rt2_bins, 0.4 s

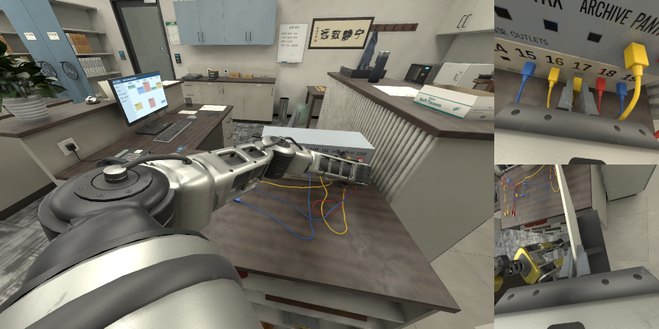R 452 -323 329, 4 58 -81, 77 -54 -35, 4. L 690 309 65, 54 54 -65, 71 -71 0, 14. Base. Head 55 35. Camera 91 72 502, 47 67 -57, 82 -57 0

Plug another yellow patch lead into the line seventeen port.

0 128 128 128 128 128 128 255 134 133 128 128 128 128 255 128 128 128 128 128
